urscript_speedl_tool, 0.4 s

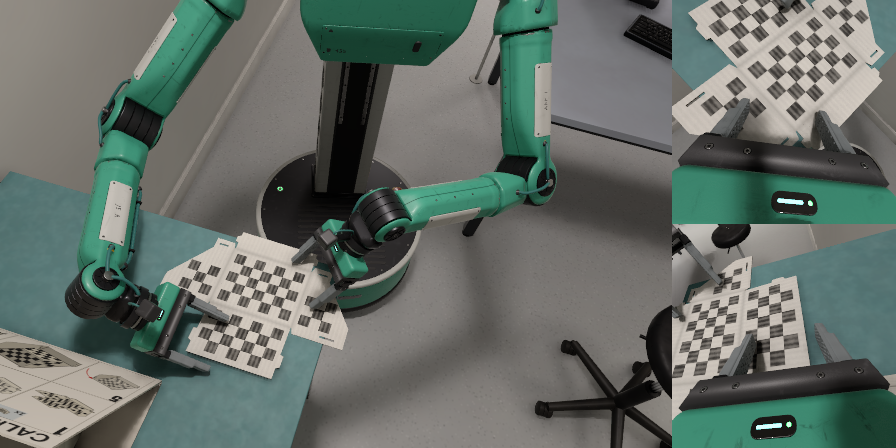R -141 860 296, 81 57 -16, -25 7 -97, 80. L 22 862 421, -58 78 -23, -37 0 93, 90. Camera 879, 7 84 54, 100 -9 0

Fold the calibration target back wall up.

speedl(in_tool([-0.005, -0.032, 0.004, 0.00, 0.00, 0.00]), a=5) # right
rq_move(70) # right
speedl(in_tool([0.000, 0.000, 0.000, 0.00, 0.00, 0.00]), a=5) # left
rq_move(46) # left
